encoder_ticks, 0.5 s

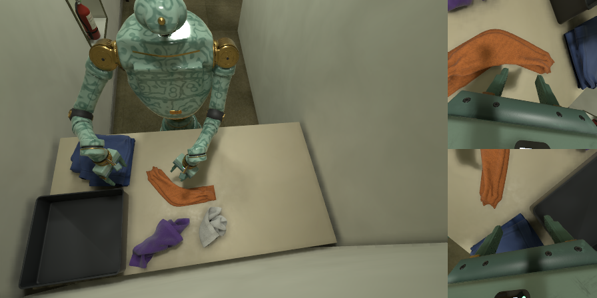R joints 29 36 -19 113 101 -137 21, 445 -267 193, 18 13 -98, 90 -43 10, 86. L joints 24 -5 -23 94 65 -117 28, 449 -11 118, 11 -47 -87, -69 -67 28, 56. Torso joints 410. Base. Camera 807 67 1186, -40 14 -90, 13 99 10
2381,2460,1832,3339,3193,489,2283,86,2320,1986,1787,3116,2789,717,2361,56,410,0,0,2048

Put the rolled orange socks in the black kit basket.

2374,2464,1865,3337,3216,480,2255,89,2300,1954,1812,3105,2783,748,2551,56,409,0,0,2048
